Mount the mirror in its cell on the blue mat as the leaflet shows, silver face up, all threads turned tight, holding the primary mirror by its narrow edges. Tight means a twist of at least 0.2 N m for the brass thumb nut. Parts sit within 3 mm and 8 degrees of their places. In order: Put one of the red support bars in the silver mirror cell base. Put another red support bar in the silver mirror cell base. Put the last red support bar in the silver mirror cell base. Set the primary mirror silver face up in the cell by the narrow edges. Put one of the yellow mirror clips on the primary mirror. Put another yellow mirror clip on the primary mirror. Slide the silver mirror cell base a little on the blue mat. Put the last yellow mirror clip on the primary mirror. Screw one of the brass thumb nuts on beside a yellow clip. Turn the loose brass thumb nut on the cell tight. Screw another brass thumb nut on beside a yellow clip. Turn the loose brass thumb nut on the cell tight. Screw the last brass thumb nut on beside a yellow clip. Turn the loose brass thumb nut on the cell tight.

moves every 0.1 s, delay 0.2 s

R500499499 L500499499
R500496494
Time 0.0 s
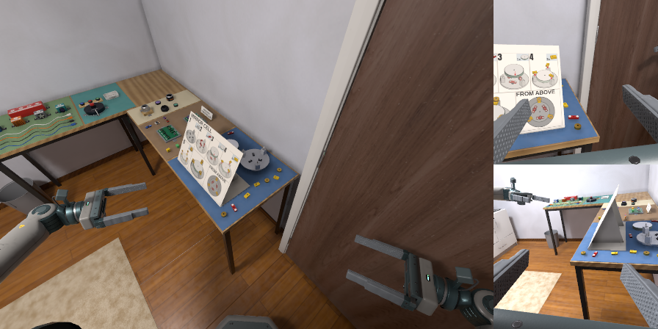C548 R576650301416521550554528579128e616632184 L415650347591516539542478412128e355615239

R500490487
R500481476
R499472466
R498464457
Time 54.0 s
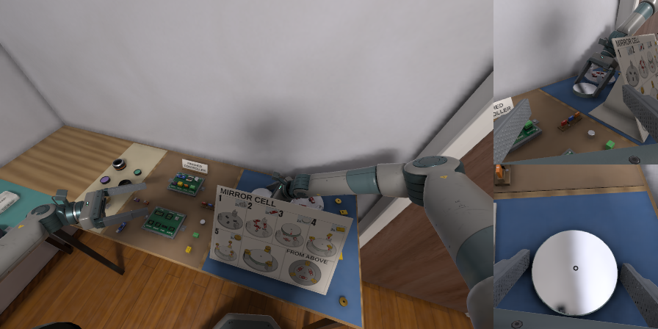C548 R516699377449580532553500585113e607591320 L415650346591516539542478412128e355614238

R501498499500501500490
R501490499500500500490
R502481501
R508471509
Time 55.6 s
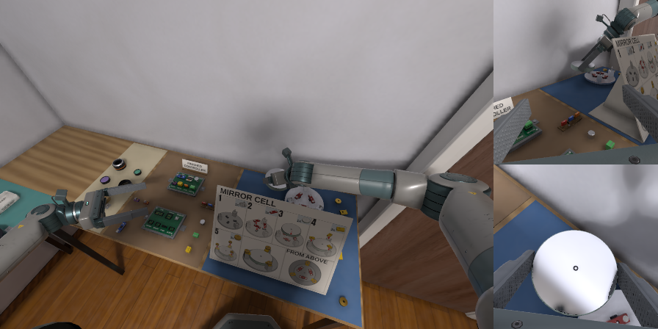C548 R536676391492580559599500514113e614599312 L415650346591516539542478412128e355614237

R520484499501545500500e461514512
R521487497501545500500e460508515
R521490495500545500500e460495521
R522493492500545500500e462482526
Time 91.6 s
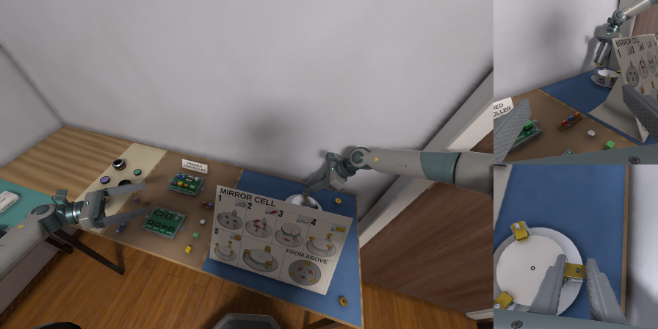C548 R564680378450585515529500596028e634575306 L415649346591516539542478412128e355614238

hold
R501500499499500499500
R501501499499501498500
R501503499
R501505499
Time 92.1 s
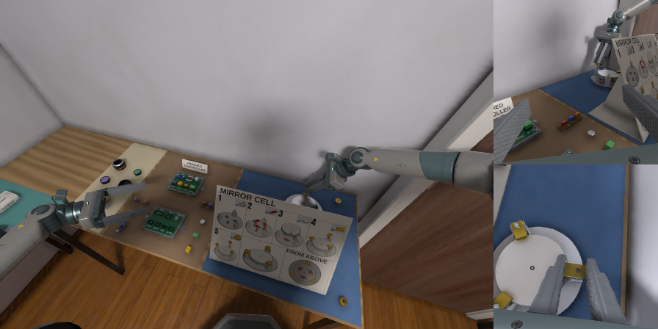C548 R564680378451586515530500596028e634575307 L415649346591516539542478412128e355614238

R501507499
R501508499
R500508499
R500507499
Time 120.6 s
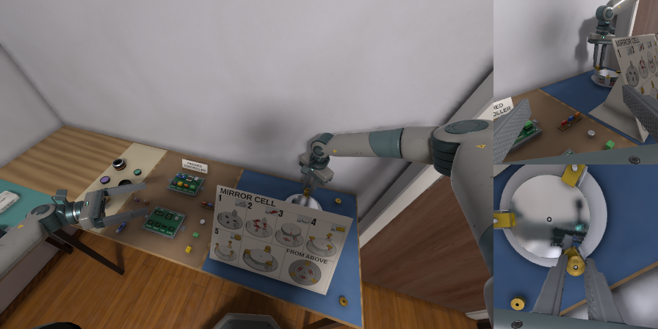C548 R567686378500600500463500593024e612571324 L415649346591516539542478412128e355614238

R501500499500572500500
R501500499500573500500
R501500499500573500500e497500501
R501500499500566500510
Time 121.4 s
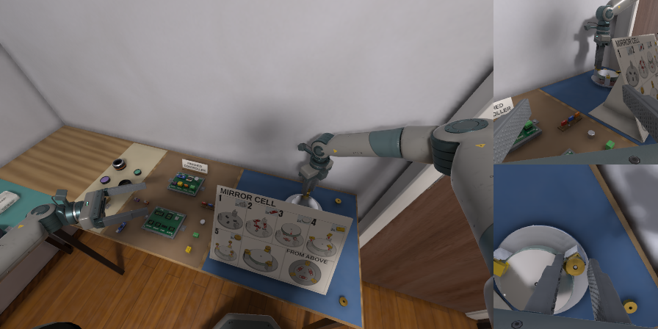C548 R567686378500600499585500552033e612570324 L415650346591516539542478412128e355614237

R500499499500429500500e497500501
R501499499500428500500
R501499499500427500500
R501499499500427500500
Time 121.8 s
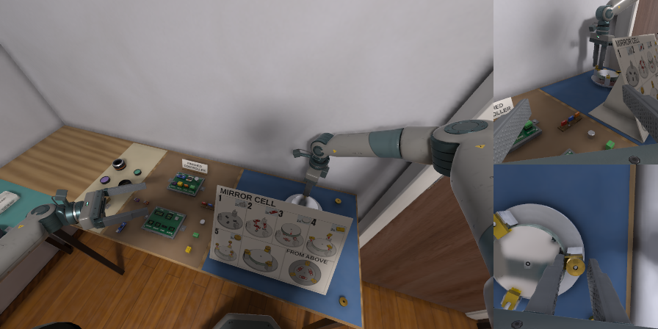C548 R567686378500600500530500595033e611570324 L415650346591516539542478412128e355614237

R501499498500427501500
R501499498500427501500
R501499499500427500500e498501501
R500499499500428500500
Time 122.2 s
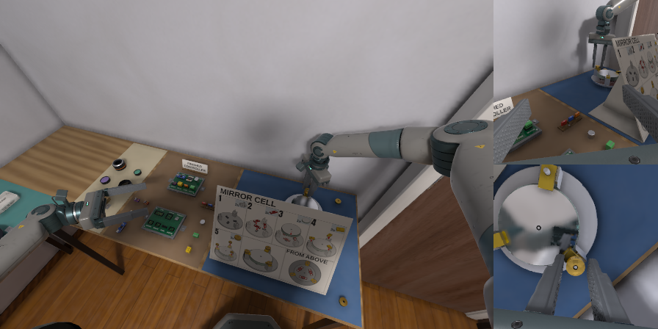C548 R567686378500600500450500587033e612571323 L415650346591516539542478412128e355614237

R500499500500428500500
R501500499500428500500
R501500499500427500500
R501499499500435500468e497500502
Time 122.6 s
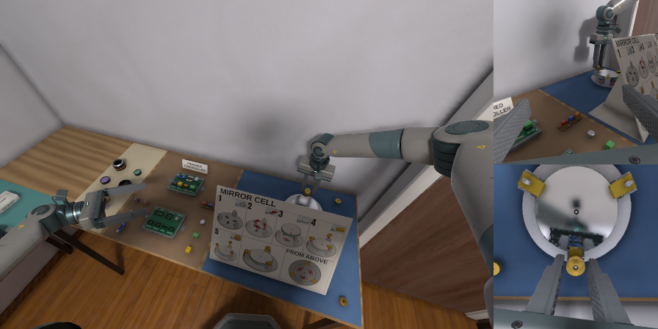C548 R567686378500600500403500523033e612571324 L415650346591516539542478412128e355614237

R501499499500473500500
R501499499500517500500
R501499499500552500500
R501499499500567500500
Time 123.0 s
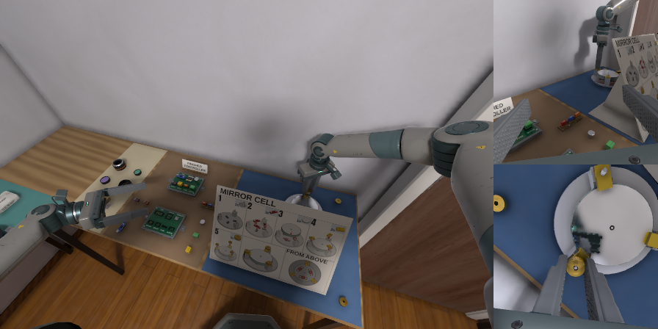C548 R567686378500600500406500466024e612571324 L415649346591516539542478412128e355614237

R501499499500571500500e497499502
R501499499500572500500
R501499499500573500500
R501499499500573500500
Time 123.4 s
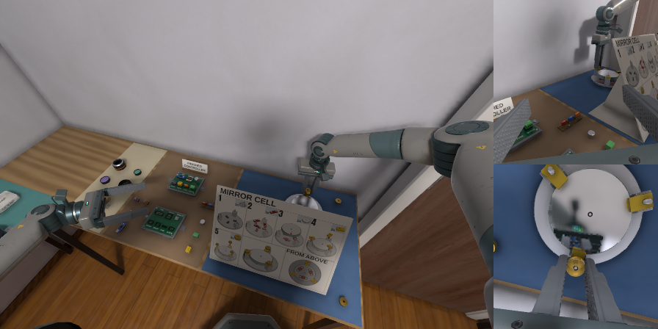C548 R567686378500600500407500536024e612570324 L415649346591516539542478412128e355614237

R501499499500573500500
R501499499500572499500
R501499499500572499500e496501502
R501499499500573499500
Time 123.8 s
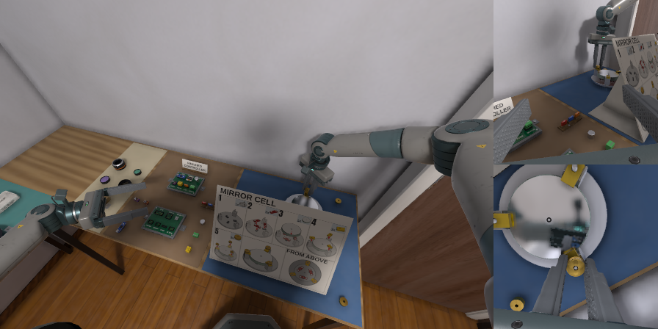C548 R567686378500600500463500593024e612570324 L415649346591516539542478412128e355614237

R501499499500573500500
R501499499500573500500e497499501
R501499499501573500500
R501499499501569500500
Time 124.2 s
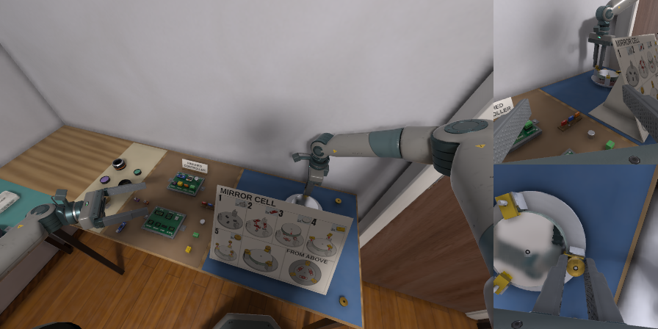C548 R567686378500600500543500590024e612570324 L415649346591516539542478412128e355614237

R501499499501550500500
hold
R501499499500510500500
hold
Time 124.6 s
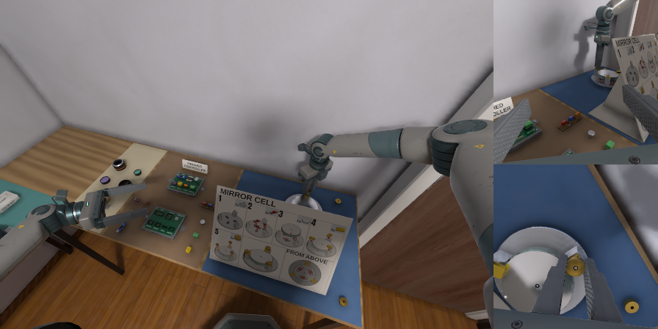C548 R567687378500600500591500541024e612571324 L415650346591516539542478412128e355614237

hold
hold
R501499498500478500510
R501499498500456500509
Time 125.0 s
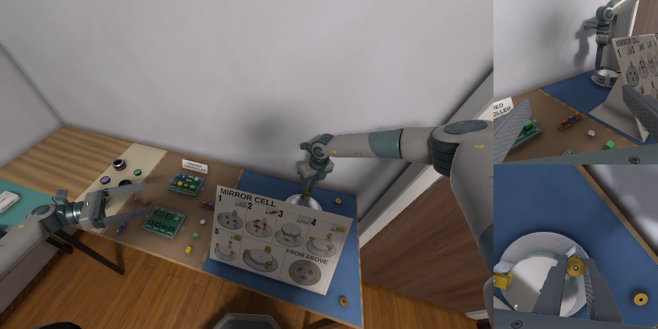C548 R567687378500600500593500537024e612571324 L415650346591516539542478412128e355614237

R501499498500438500500
R501499499500432500500e497500502
R501499499500430500500
R500499499500430500500
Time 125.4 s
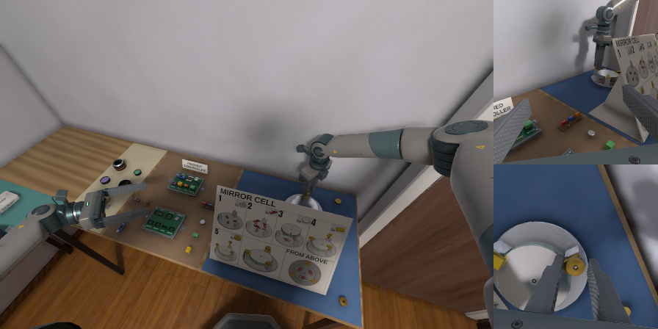C548 R567687378500600500566500575034e612571324 L415650346591516539542478412128e355614237

R500499499500430500500
R500499499500430500500
R501499499500429500500
R501499499499429500500e497501501
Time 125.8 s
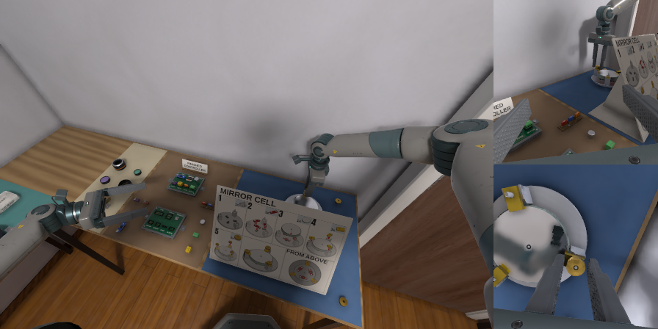C548 R567686378500600500493500600033e612571324 L415650346591516539542478412128e355614237

R501499499499429500500
R501499499500430500500
R501499499500430500500
R501499498500430500500
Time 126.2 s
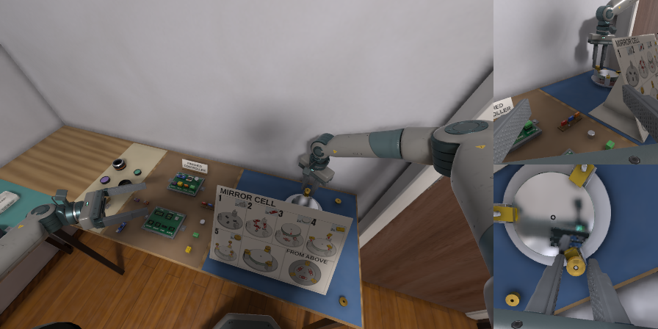C548 R567686378500600500424500565033e612571324 L415650346591516539542478412128e355614237

R501499499500430500500e497500502
R501499499500437500468
R500499500500474500500
R501499499500516500500
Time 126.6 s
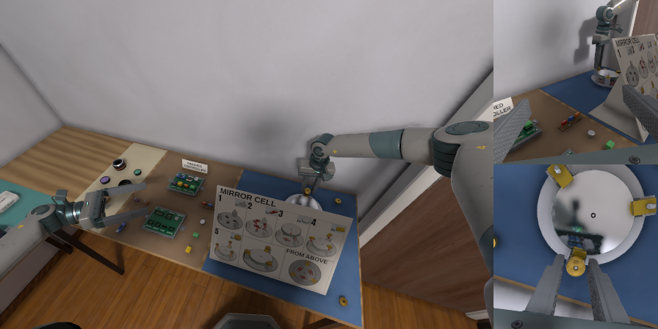C548 R567686378500600500400500491032e612570324 L415649346591516539542478412128e355614237

R501499499500550500500
R501499499500565500500
R501499499500569500500e496500502
R501499499500570500500
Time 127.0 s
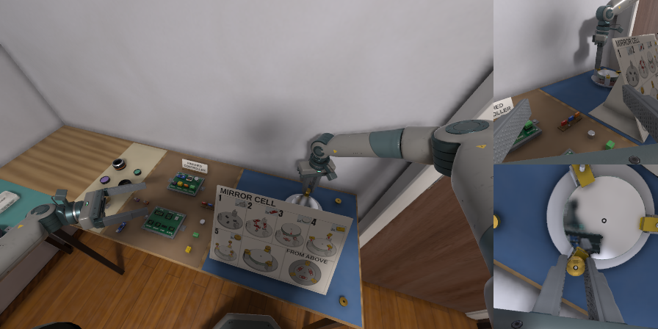C548 R567686378500600500401500515024e612571324 L415649346591516539542478412128e355614237

R501499499500570500500
R501499499500571500500
R501499499500571500500
R501499499500571500500e497500502
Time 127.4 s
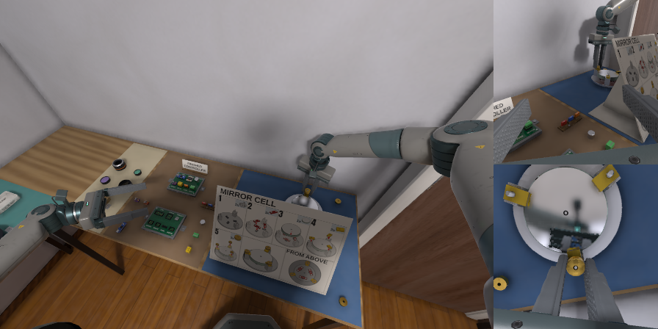C548 R567686378500600500433500574024e612571324 L415650346591516539542478412128e355614238

R501499499500570500500
R501499499500570499500
R501499499500570499500
R501499499500570499500
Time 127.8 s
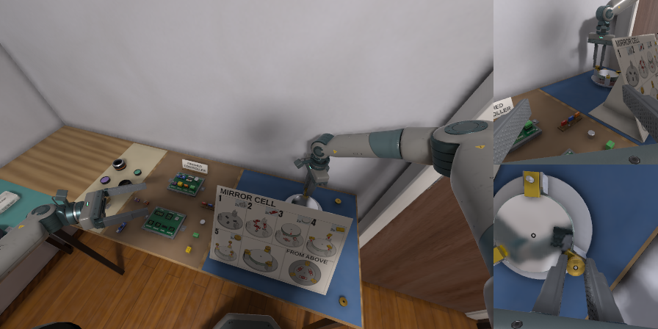C548 R567686378500600500507500600024e612571324 L415650346591516539542478412128e355614238

R501499499501571500500
R501499499501563500510e499500501
R501499499501527500508
R500499499500484500500
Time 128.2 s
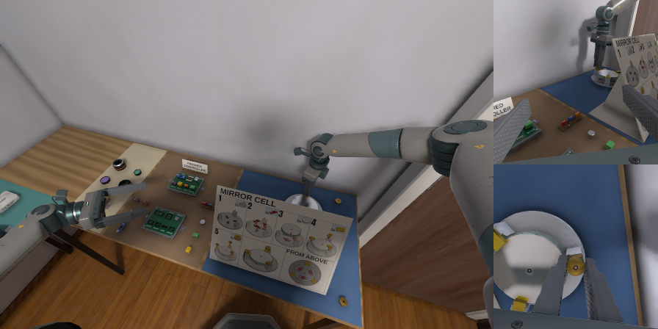C548 R567686378500600500576500565025e612571324 L415650346591516539542478412128e355614237

R500499499500450500500
R500499499500435500500
R501500498500430500500e497501501
R501500498500430500500
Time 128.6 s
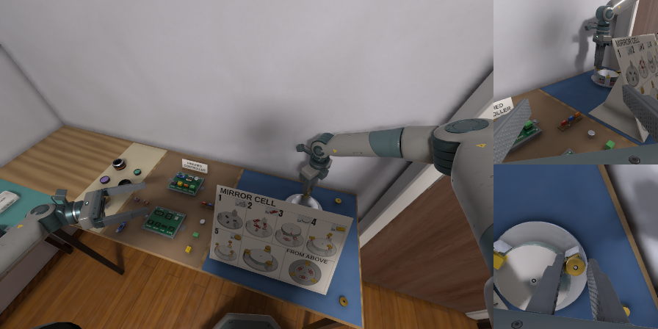C548 R567686378500600500566500575032e612570324 L415649346591516539542478412128e355614237

R501499499500429500500
R501499499500430500500
R501499499500430500500
R501499499499430500500
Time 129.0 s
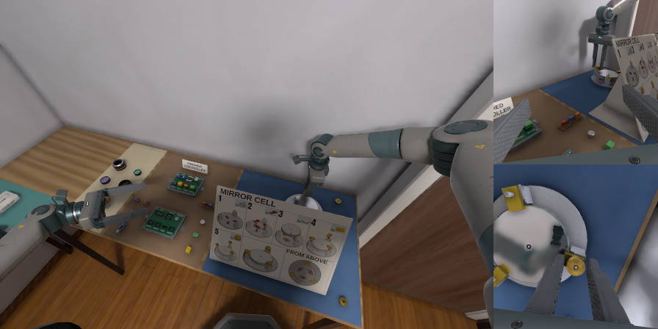C548 R567687378500600500493500600032e612571324 L415650346591516539542478412128e355614238

R501500499499429500500e496501502
R500499499500429500500
R500499499500429500500
R500499499500430500500
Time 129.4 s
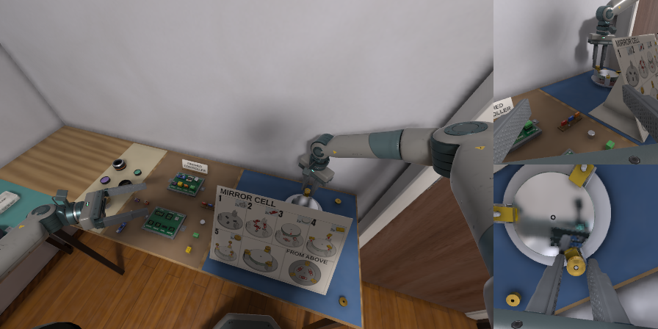C548 R567687378500600500424501565032e611571324 L415650346591516539542478412128e355614238

R501499499500430500500
R501499499500437500468
R501499499500474500500
R501499499500517500500e497500502
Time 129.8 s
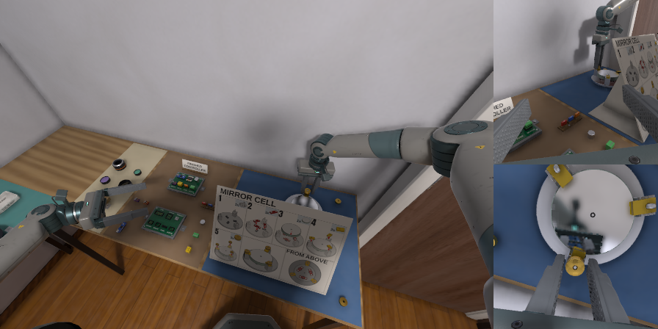C548 R567686378500600500400500491032e612571324 L415650346591516539542478412128e355614237

R501499499500550500500
R501499499500565500500
R501499499500569500500
R501499499500570500500e497500501
